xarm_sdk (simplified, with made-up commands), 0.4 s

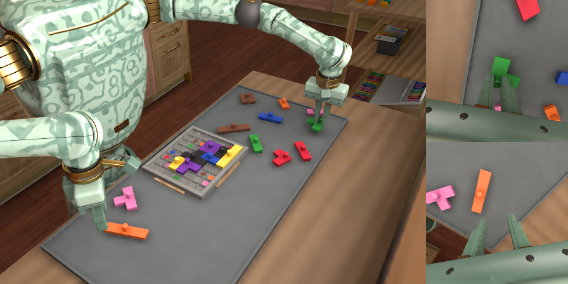R 446 -315 916, 0 0 -100, 78 -62 0, 34. L 653 337 849, -1 0 -100, -100 -6 1, 12. Base. Camera 929 -578 1491, -47 63 -62, 82 57 -3
right.set_servo_cartesian([445.8, -314.6, 915.9, -179.7, 0.1, 51.6])
right.set_gripper_position(266)
left.set_servo_cartesian([653.1, 336.7, 849.1, 179.6, -0.2, -86.8])
left.set_gripper_position(96)
base.move(0.0, 0.0, 0.0)

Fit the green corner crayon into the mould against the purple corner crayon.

right.set_servo_cartesian([445.2, -314.8, 916.1, -179.8, 0.1, 51.6])
left.set_servo_cartesian([624.2, 278.6, 888.7, 179.3, -0.4, -99.8])
left.set_gripper_position(75)
base.move(0.0, -0.1, 0.0)
